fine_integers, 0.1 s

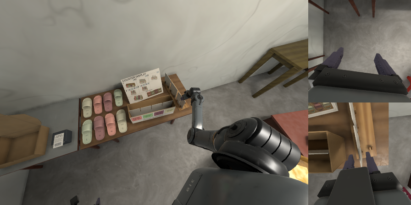R 340 -644 937, 30 -17 -94, -42 -91 2, 38. L 326 328 1067, 35 14 -93, -48 -82 -30, 94. Base. Head -49 60. Camera 204 -50 1785, 33 -37 -87, -75 -66 0
34004,-64357,93708,29294,-6459,5068,3809,32567,32779,106671,-27590,8073,-4407,9400,0,0,0,-8476,10505

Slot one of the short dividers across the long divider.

34004,-64357,91708,29294,-6459,5068,3809,32580,32785,106680,-27588,8071,-4411,9400,2,-1,0,-8469,10507
